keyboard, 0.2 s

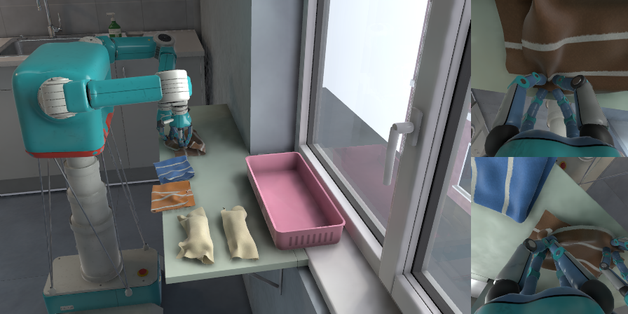R -210 720 1479, 0 100 0, 0 0 100, 0, tips 0 -4 123, 4 0 127, 0 7 127, -10 0 127. L -285 754 1607, -1 100 0, 92 1 -40, 16, tips 0 16 123, 16 0 123, 0 -14 123, -16 0 123. Base. Camera 768, 0 47 88, 100 1 0

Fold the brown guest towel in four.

R> a1 w1 L> x16 thumb 0 -3 0 index -4 0 0 middle 0 3 0 ring 2 0 0
